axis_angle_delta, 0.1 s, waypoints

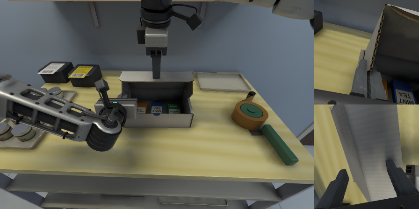R 505 1 223, 21 1 -98, -98 0 -21, 62. L 513 113 110, 97 -1 -24, -1 -100 0, 2. Base. Head 0 41. Camera 123 -1 408, 75 0 -66, 0 -100 0

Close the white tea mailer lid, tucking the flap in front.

right position: 1.0 0.0 -3.0; rotation: 0.20 -0.32 -0.93 1.5; gripper: 6.2
left position: 0.2 0.2 0.0; rotation: -0.35 0.84 0.41 0.9; gripper: 0.0
base: 0.0 0.0 0.1
head: -0.5 -0.3
